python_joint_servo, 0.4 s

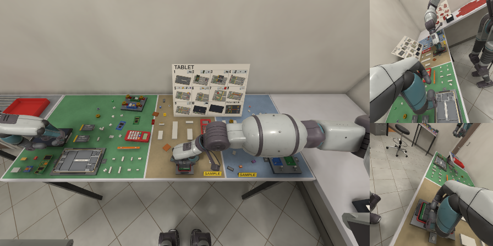R joints 72 48 -98 130 54 -44 4, 370 5 30, 0 0 -100, 11 99 0, 1, tips 24 41 134, 27 69 136, 9 55 81. L joints 98 107 -97 123 119 -63 -64, 357 476 225, 0 0 -100, -35 94 0, 8, tips 24 -38 133, 26 -79 135, 9 -54 93. Torso joints 554. Base. Head 0 53. Camera 121 0 666, 60 0 -80, 0 -100 0
right.servo_j([1.253, 0.837, -1.704, 2.274, 0.945, -0.774, 0.065])
right.gripper.move(0.001)
right.move_thumb(0.024, 0.041, 0.134)
right.move_index(0.027, 0.069, 0.136)
right.move_middle(0.009, 0.055, 0.081)
left.servo_j([1.713, 1.876, -1.687, 2.153, 2.072, -1.094, -1.117])
left.gripper.move(0.008)
left.move_thumb(0.024, -0.038, 0.133)
left.move_index(0.026, -0.079, 0.135)
left.move_middle(0.009, -0.054, 0.093)
torso.move(0.554)
base.move(0.000, 0.000, 0.000)
head.move(0.001, 0.921)

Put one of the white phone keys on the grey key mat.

right.servo_j([1.248, 0.836, -1.706, 2.270, 0.940, -0.771, 0.063])
right.gripper.move(0.000)
right.move_thumb(0.025, 0.046, 0.132)
right.move_index(0.028, 0.064, 0.134)
left.gripper.move(0.009)
